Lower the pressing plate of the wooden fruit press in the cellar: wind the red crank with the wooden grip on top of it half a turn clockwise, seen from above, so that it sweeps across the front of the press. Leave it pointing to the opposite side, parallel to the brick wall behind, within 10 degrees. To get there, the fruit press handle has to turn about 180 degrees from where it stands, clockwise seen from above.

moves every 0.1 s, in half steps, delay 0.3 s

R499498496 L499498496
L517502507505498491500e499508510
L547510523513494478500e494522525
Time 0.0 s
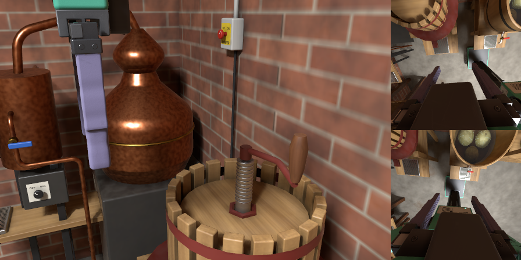C520 R507518229500600500537500407080e493494166 L477537323500600500537500407080e418501285

R498500498 L575518540519492470500e499532536
L592522548519492466500e509526532
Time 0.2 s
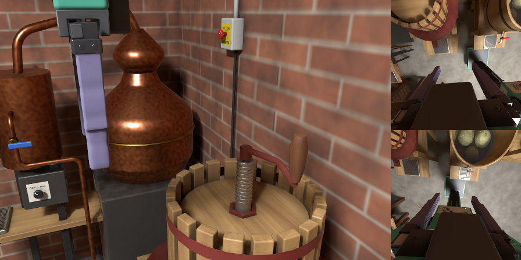C520 R507518229500600500537500407080e493494166 L479537324502600501538500407080e418502286

L600524551519492466500
L601524554521490467500
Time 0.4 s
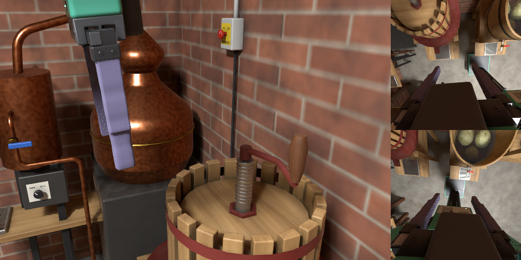C520 R507518229500600500537500407080e493494166 L486539328513599508541502409080e417505290

L601524554521490465500
L599522553522492463500
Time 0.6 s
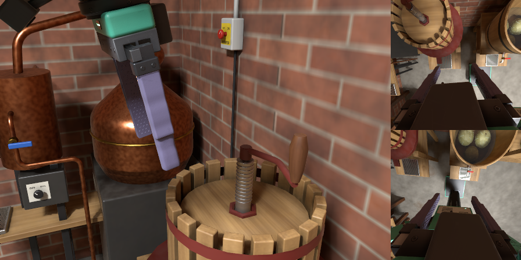C520 R507519230500600500537500407080e493494166 L497542334524596514544503410080e420506292

L597524555521492465500
L595526557519490464500e535508511
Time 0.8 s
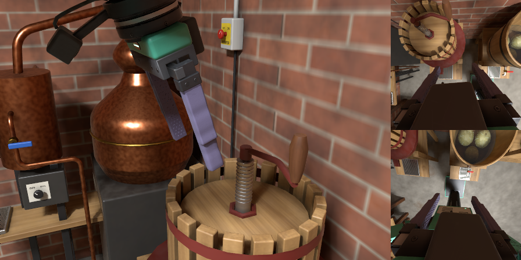C520 R508519229500600500537500407080e493494166 L508545340534591522548503412080e423508294

L594528559521490465500e539508508
L592530558521492465500e540520516
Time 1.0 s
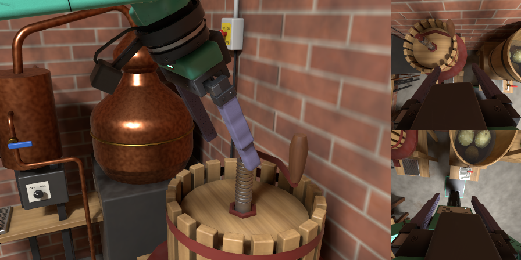C520 R507518229500600500537500407080e493494166 L518547345544585529551504414080e426509295

L585530553522492463500e537526520
L574528549522490463500e531532521
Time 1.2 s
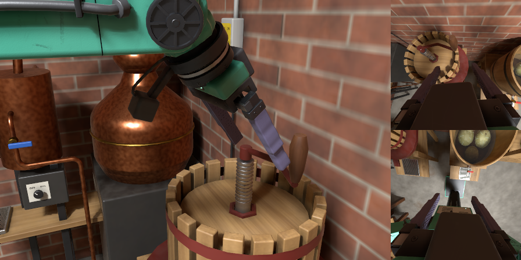C520 R507518229500600500537500407080e493494166 L528551352552577537554503416080e430510296

L555524537519494470500e528532518
L539518524513498480500
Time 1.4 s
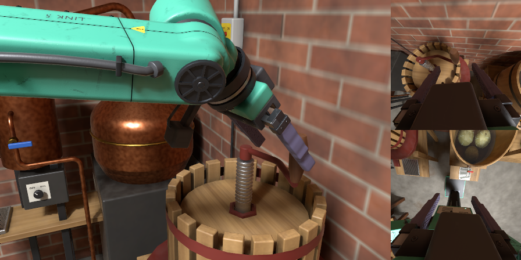C520 R508518229500600500537500407080e493494166 L538554358560567544558502418080e435512298

L522508513508500487500
L508502503
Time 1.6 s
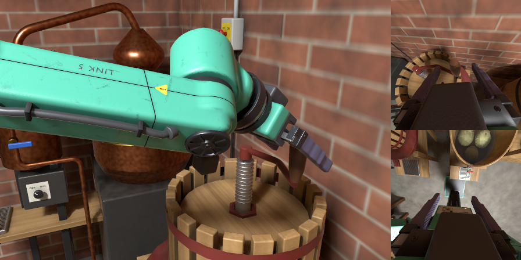C520 R508519229500600500537500407080e493494166 L544557363565558550560501420080e438516300

hold
hold
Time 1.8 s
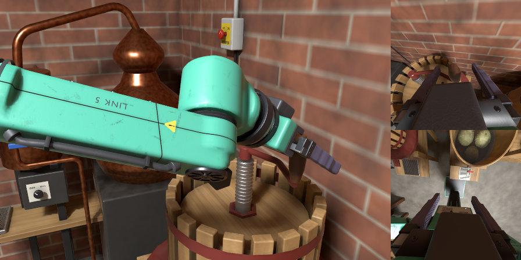C520 R507518229500600500537500407080e493494166 L547559365567553551560500420080e440517301

hold
hold
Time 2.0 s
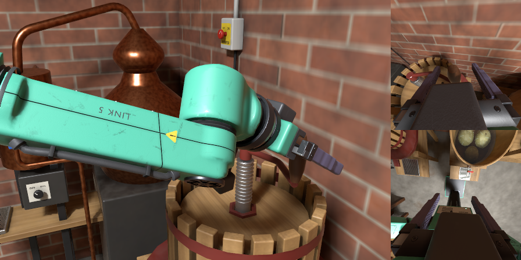C520 R507518229500600500537500407080e493494166 L547559365568552551560500420080e440518301

L499498496
L497496493
hold
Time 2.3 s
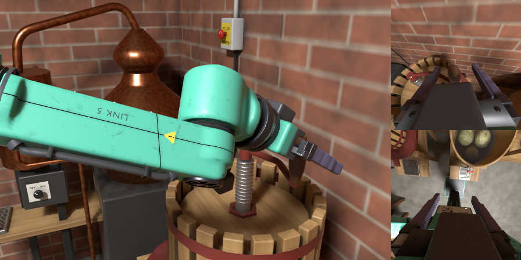C520 R507518229500600500537500407080e493494166 L547559365568552551560500420080e440518301

hold
hold
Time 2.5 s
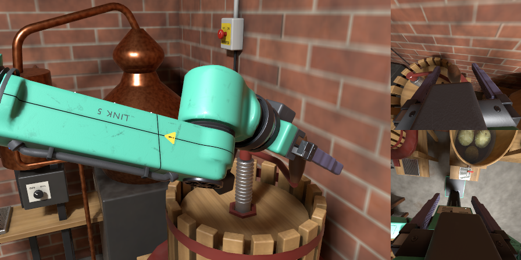C520 R507519229500600500537500407080e493494166 L547559364568552551560500420080e439518301

hold
L498498500500500500475
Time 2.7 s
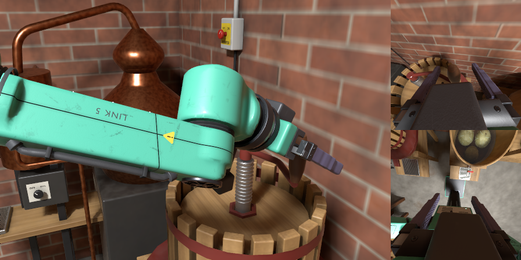C520 R507518229500600500537500407080e493494166 L547559364568552552560500420080e439518301

L498498502500500500460
L498498500500500500460
L498498498500498500482
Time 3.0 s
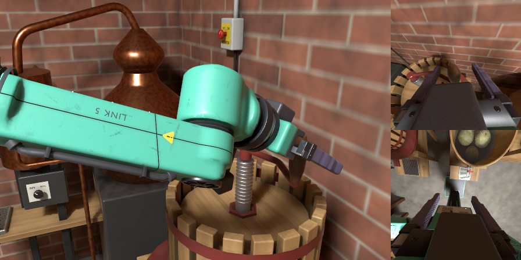C520 R507518229500600500537500407080e493494166 L547559364568552551560500420080e439518301

hold
L495496493
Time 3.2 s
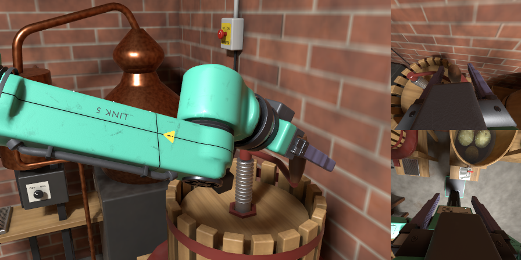C520 R507518229500600500537500407080e493494166 L547559365568552551560500420035e439518301

L481498489
L460498482498498502497
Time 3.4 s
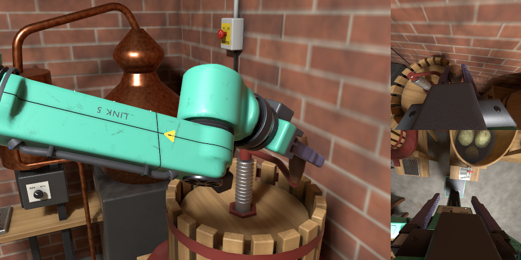C520 R507518229500600500537500407080e493494166 L547559365568552552561500421028e440518301

L433498478497496504500
L412498477497496506500
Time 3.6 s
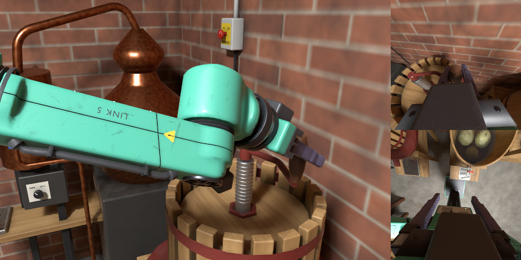C520 R508519230500600500537500407080e493494165 L547559365568552552561500420028e438518302

L403498484497494506500
L406496492497494504500e427518499
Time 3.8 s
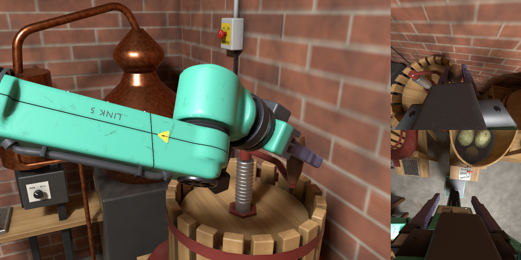C520 R509519230499600500537500407080e493494165 L543559364567553552561500421028e431518302

L411496503e432518494
L413496511500496502500
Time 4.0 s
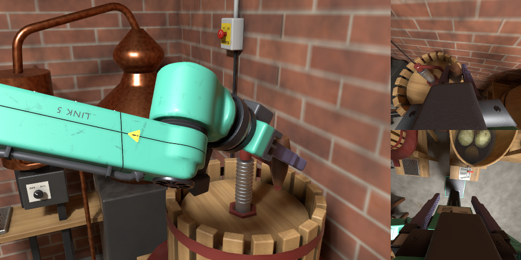C520 R508519229500600500537500407080e493494165 L537559362566555551561500421028e427519303

L414496520500492498500
L417496530503490494500
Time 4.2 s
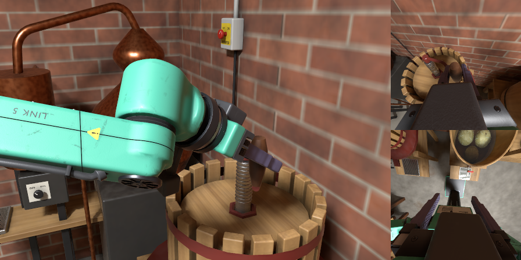C520 R508518229500600500537500407080e493494165 L528559362565556552563500422028e418521303

L421494541507488493500
L426494550509486493500
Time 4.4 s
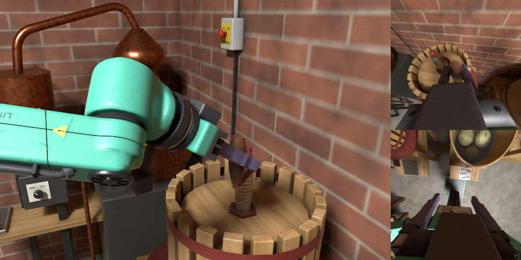C520 R508519229500600500537500407080e493494166 L520559363564556552563500422027e411523302

L434494561509484491500
L441494570512484490500
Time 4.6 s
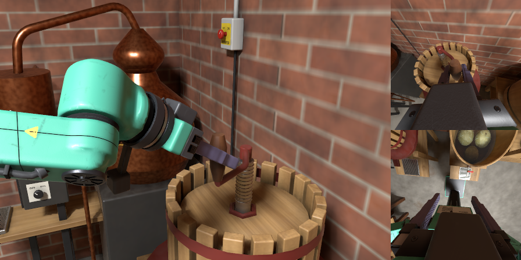C520 R508519229500600500537500407080e493494166 L510559366564554554565499424027e403524299

L450494577514482488500
L459494583514480488500
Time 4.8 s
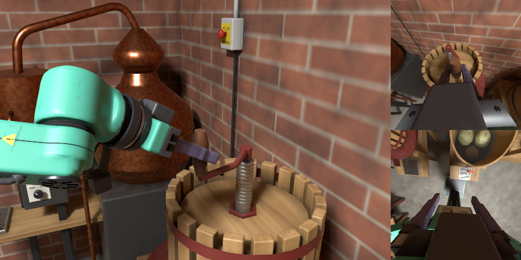C520 R507518229500600500537500407080e493494166 L504559371564550559568500427027e400525298

L469496586514480488500
L477496590516480488500
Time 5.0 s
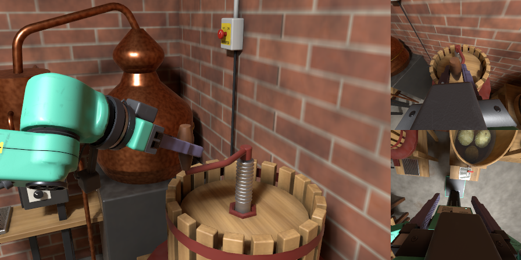C520 R507518228500600500537500407080e493494166 L498558378563544564571500430027e399529298

L486494593518478489500
L494494592518476487500
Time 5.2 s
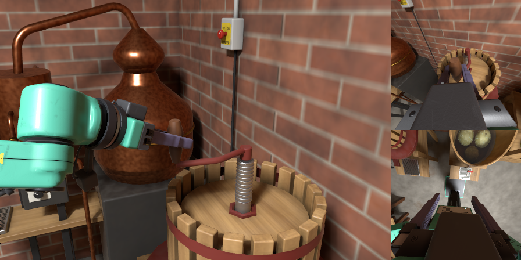C520 R507518229500600500537500407080e493494166 L495558384561540568574500433027e399531299

L503492591520476487500
L509492588520476487500
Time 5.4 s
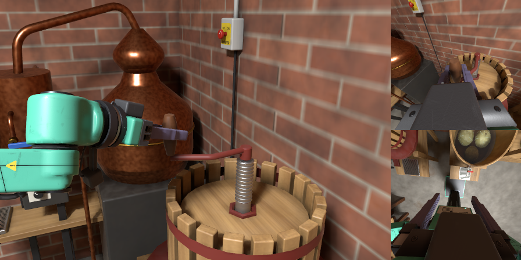C520 R507518229500600500537500407080e493494166 L493558395558531575579500439027e402540304

L511494564516482490500
L506498539509488495518
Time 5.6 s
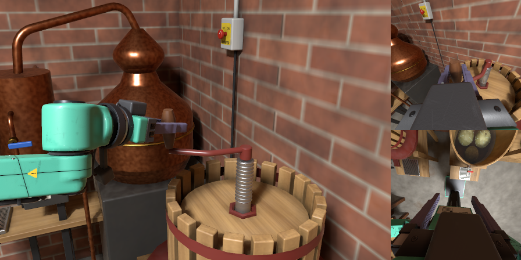C520 R507518229500600500537500407080e493494166 L493557404553523581584500445027e408547307

L503500519504494499500
hold
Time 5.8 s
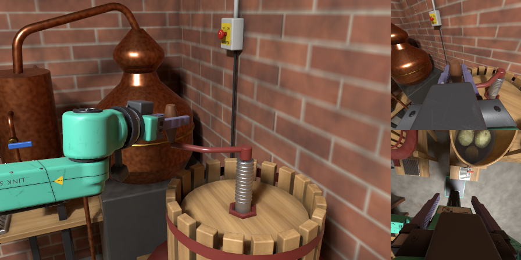C520 R507518229500600500537500407080e493494166 L495556413548515587588500452028e415553309

hold
L493494491
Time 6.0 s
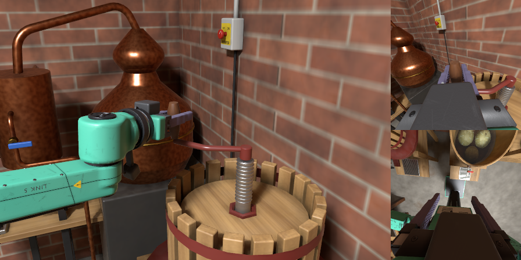C520 R507518229500600500537500407080e493494166 L495556415546512588589500454030e418555310

L478484456
L464478428502498498500
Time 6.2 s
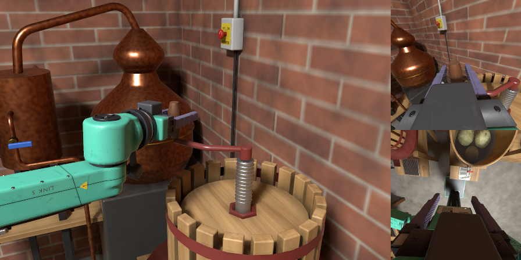C520 R508519229500600500537500407080e493494166 L496557417545512589589500455046e418555310

L466480430
L477488452
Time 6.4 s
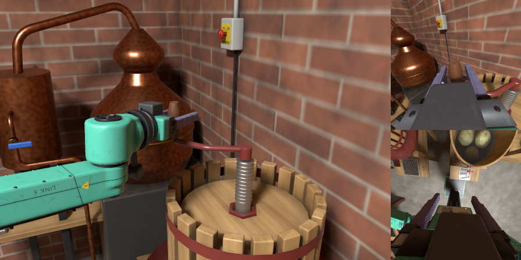C520 R508519230500600500537500407080e493494166 L495556416545512589589500455046e414552309

L489496476
hold
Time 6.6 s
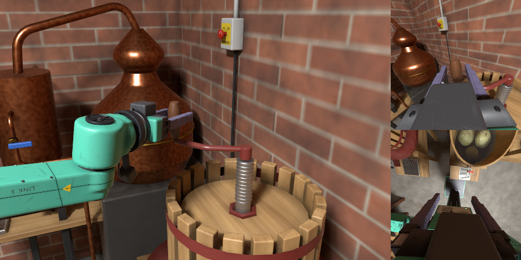C520 R508519229500600500537500407080e493494165 L492555409544511589590500456046e409549308

hold
L500498498500500500462
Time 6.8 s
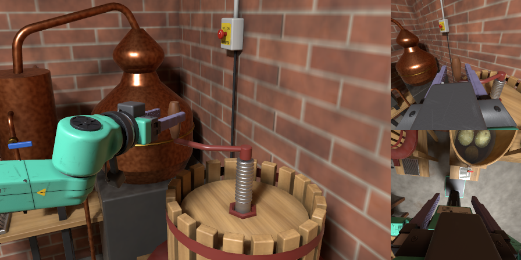C520 R507518229500600500537500407080e493494166 L489553403544510589590500456046e404543305

hold
hold
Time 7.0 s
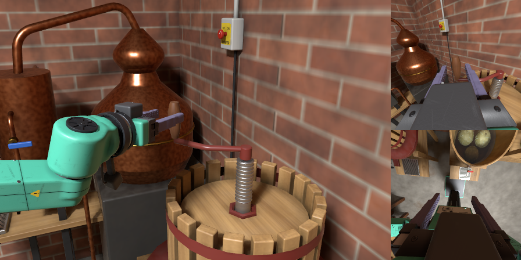C520 R508519229500600500537500407080e493494166 L489553403544511589590500456046e404543305

hold
L500498502
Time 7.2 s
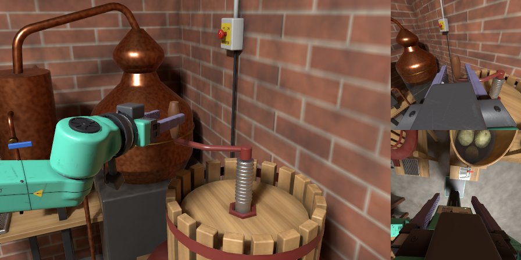C520 R508519230500600500537500407080e493494166 L489554404544511589590500456028e404543305

L512498526502500500500
L527496551
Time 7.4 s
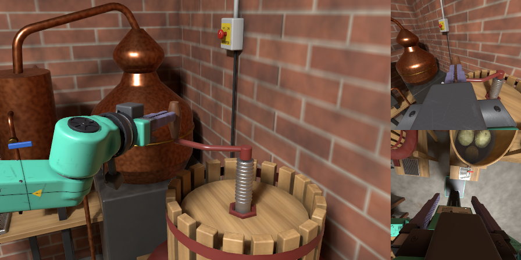C520 R507518229500600500537500407080e493494166 L489553403544511589590500456005e404543305

L543498567
L554500575502498498500
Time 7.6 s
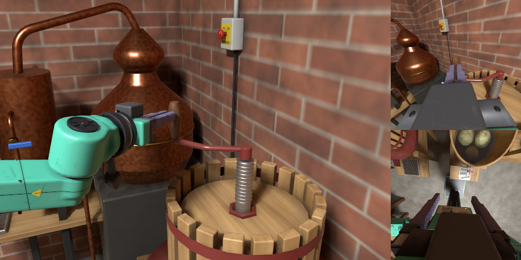C520 R507518229500600500537500407080e493494166 L489553404544511589590500456005e406545306

L563502566
L565502552
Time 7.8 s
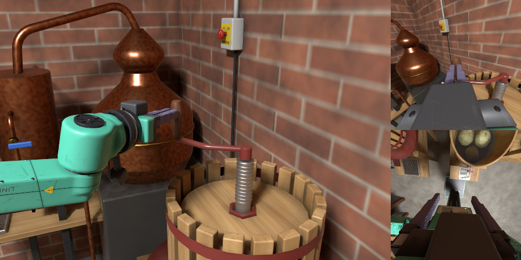C520 R507518229500600500537500407080e493494166 L491553409544510589590500456005e409548308

L559502537502500500500
L547500523
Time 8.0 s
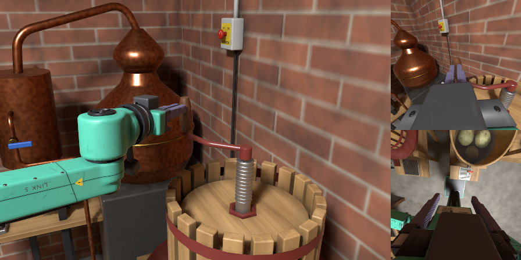C520 R507518229500600500537500407080e493494166 L497553418543509590590500457005e427559310

L535502511
L522500503
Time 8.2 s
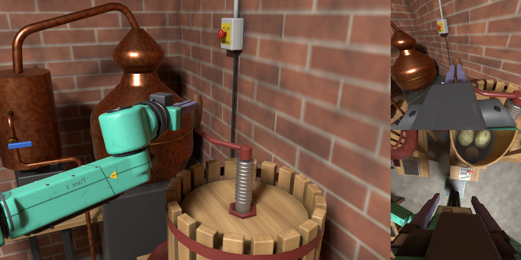C520 R507518229500600500537500407080e493494166 L503553424543509590590500457005e440560309

L512498498
hold
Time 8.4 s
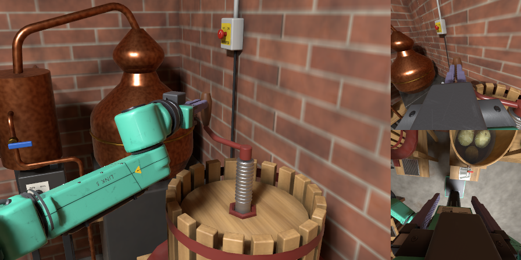C520 R507518229500600500537500407080e493494166 L507553426543508590590500457005e451558307

hold
hold
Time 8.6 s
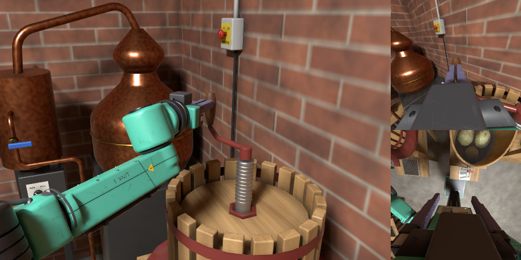C520 R507518229500600500537500407080e493494166 L509554426543508590590500457005e454557306

L499506490
L489498478e435540519
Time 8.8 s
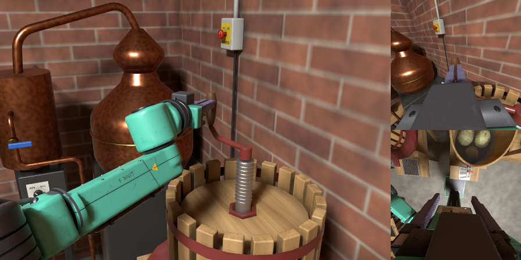C520 R507518229500600500537500407080e493494166 L510553426543509590590500457006e454557305

L480488471
L479484466
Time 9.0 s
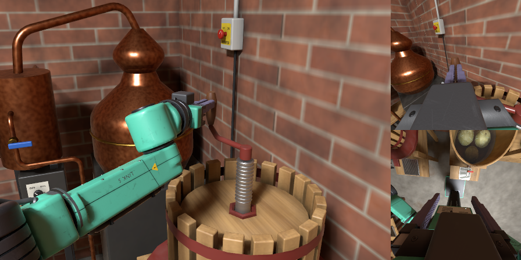C520 R507518229500600500537500407080e493494166 L510554426543509590590500457006e452558306

L476488456502500498540
L467488434500500498540
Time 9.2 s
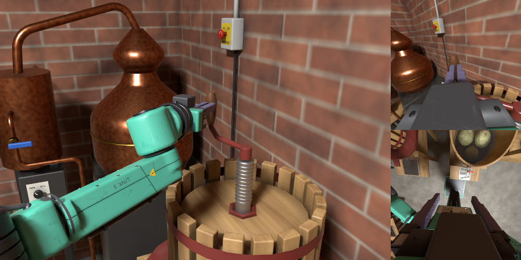C520 R508519230500600500537500407080e493494166 L509554424543509590590500457005e443563308

L460488417500500500540
L459488411500500500540
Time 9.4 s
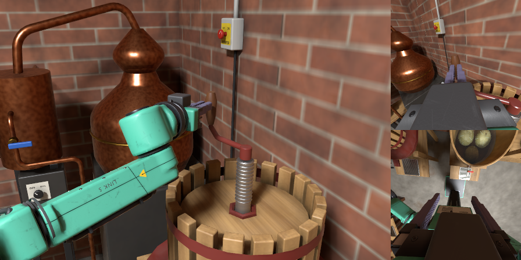C520 R507518230500600500537500407080e493494166 L507553421543508590590500457005e435564309

L467488410500502500535e405366484
L472492417e439372475
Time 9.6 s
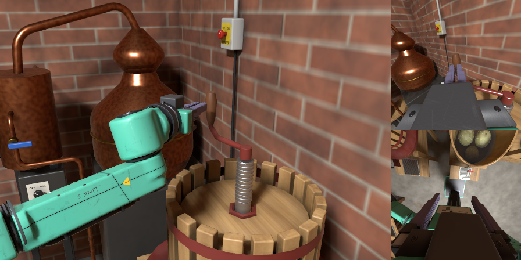C520 R507518229500600500537500407080e493494166 L503552413542508590591500458033e422561309

L465494434
L476498458
